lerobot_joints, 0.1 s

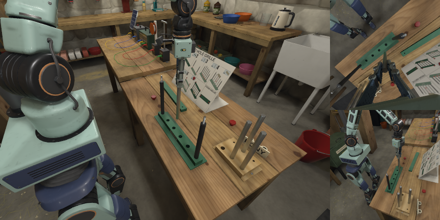R joints -42 27 -41 112 23 49 14, 468 60 283, 0 0 -100, 44 90 0, 17. Torso joints 444. Base. Camera 124 -415 621, 37 66 -65, 86 -50 -1
{"j1.pos": -41.7, "j2.pos": 27.1, "j3.pos": -41.3, "j4.pos": 112.0, "j5.pos": 23.1, "j6.pos": 49.2, "j7.pos": 14.3, "grip.pos": 12, "t1.pos": 443.7, "forward.pos": 0.0, "left.pos": 0.0, "turn_left.pos": 0.0}

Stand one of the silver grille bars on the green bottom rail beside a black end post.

{"j1.pos": -44.1, "j2.pos": 27.0, "j3.pos": -40.2, "j4.pos": 112.9, "j5.pos": 22.8, "j6.pos": 48.3, "j7.pos": 15.8, "grip.pos": 0, "t1.pos": 443.8, "forward.pos": 0.0, "left.pos": 0.1, "turn_left.pos": 0.0}
